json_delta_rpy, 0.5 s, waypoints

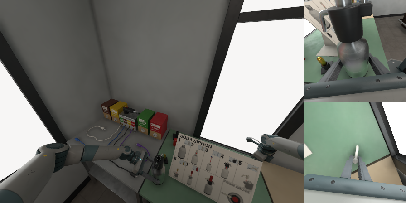R 514 -734 21, -4 -2 -100, 38 -93 0, 18. L 488 -65 58, -27 -82 -50, -95 31 0, 85. Base. Camera 147 -7 776, 87 -4 -49, -5 -100 0

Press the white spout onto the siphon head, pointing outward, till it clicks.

{"right": {"position": {"x": 0.5, "y": 0.1, "z": 46.0}, "rotation": {"roll": 0.1, "pitch": 0.2, "yaw": 1.0}, "grip": 0.00}, "left": {"position": {"x": -0.3, "y": -0.8, "z": 0.2}, "rotation": {"roll": -0.1, "pitch": -0.1, "yaw": 0.1}, "grip": 0.58}, "base": {"forward": 0.0, "left": 0.1, "turn_left": 0.0}}
